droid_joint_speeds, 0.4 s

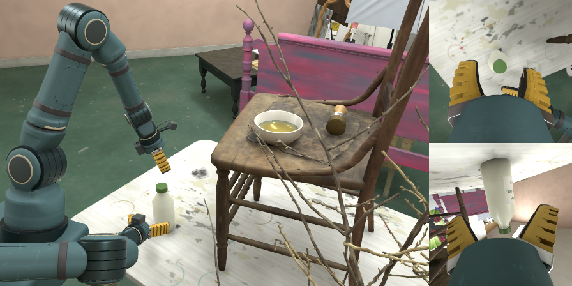R joints -25 105 31 95 -34 -39 132, 217 421 669, -5 95 -31, -100 -5 0, 87. L joints 4 12 -71 136 -109 -17 -97, 218 530 840, 26 18 -95, 66 -75 4, 66. Torso joints 12. Camera 795 -437 1557, -32 80 -50, 93 37 -1

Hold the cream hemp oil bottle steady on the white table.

[0.03, -0.02, -0.01, 0.05, 0.00, -0.02, -0.02, 0.00, -0.08, -0.01, -0.07, -0.01, -0.12, 0.00, 0.12, 0.26, 0.000]
